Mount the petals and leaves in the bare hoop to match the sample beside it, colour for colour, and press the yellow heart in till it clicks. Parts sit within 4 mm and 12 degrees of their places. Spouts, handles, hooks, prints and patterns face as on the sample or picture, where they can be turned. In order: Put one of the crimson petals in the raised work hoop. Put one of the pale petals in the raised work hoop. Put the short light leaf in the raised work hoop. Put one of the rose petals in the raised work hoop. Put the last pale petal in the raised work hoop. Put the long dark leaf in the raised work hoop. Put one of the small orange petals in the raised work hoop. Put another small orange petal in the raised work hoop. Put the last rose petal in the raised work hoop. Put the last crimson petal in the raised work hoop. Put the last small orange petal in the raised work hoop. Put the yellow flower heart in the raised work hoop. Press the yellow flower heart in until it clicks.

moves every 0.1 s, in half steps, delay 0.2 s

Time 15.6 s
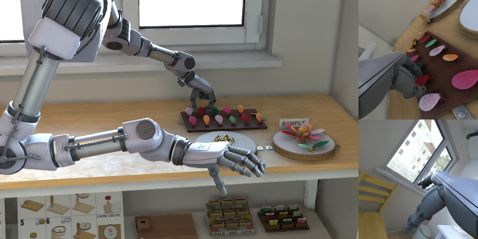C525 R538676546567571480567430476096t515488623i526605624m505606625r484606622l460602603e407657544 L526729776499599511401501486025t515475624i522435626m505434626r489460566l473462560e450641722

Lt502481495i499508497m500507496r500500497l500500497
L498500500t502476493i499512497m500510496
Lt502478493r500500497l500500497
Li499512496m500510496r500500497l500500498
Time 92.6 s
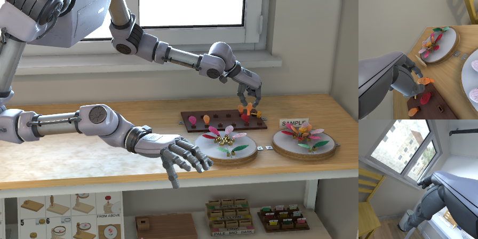C525 R509676552560571464559430460096t515488623i526605624m505606625r484606622l460602603e382657584 L566710742510597522401507513007t514470624i522440626m505455563r488458556l472460552e458649738

L443504417503558496500
L453510429502550498500
L467520451500534498500
L482528470500520498500
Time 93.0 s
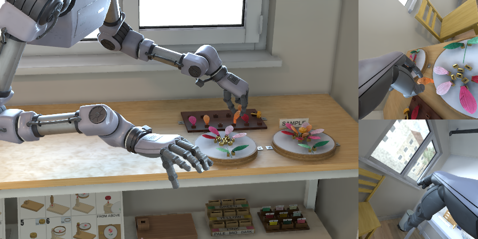C525 R509676552560571464559430460096t515488623i526605624m505606625r484606622l460602603e382657584 L554710724521596520416508553007t514470624i522440626m505455563r488458556l472460552e446647741

L492534488500510500500t504487497l500499499
L499530496
L500522500
L500514502
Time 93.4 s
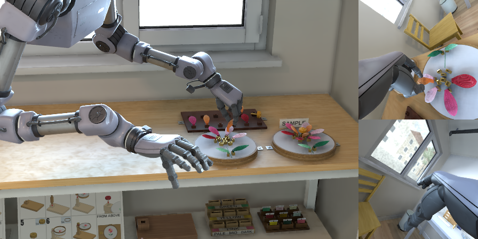C525 R509676552560571464559430460096t515488623i526605624m505606625r484606622l460602603e382657584 L549715716525595517426508567007t514470624i522440626m505455563r488458556l472460551e444649738

hold
hold
hold
hold
